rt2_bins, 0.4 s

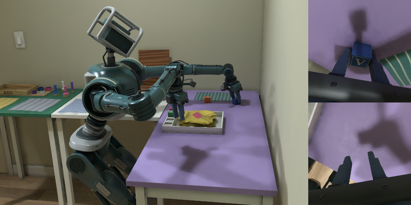R 364 -132 936, 8 9 -99, 70 -71 -1, 35. L 623 526 807, 25 22 -94, -65 76 1, 40. Base. Camera 582 -1645 1497, -20 93 -31, 98 20 -5

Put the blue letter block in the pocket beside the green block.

0 128 128 128 128 128 128 174 128 128 131 128 128 128 255 128 128 128
